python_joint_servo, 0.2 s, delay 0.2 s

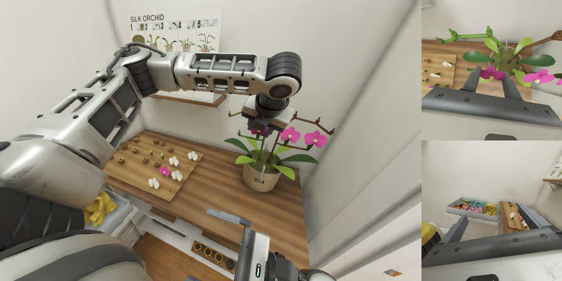R joints 31 31 -77 121 115 -24 80, 200 125 180, -24 97 2, 88 21 42, 110. L joints 109 31 -96 104 73 -91 72, 514 132 296, 51 19 -84, 6 -98 -19, 46. Torso joints 480. Base. Head 33 35. Camera 112 49 521, 68 45 -57, 55 -83 0
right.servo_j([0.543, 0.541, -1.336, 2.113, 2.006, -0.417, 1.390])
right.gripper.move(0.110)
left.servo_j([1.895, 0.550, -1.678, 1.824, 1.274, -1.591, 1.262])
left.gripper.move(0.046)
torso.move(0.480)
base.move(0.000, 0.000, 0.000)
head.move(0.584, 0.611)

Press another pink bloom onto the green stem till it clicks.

right.servo_j([0.544, 0.542, -1.336, 2.114, 2.005, -0.416, 1.391])
left.servo_j([1.895, 0.553, -1.673, 1.819, 1.283, -1.591, 1.254])
left.gripper.move(0.061)
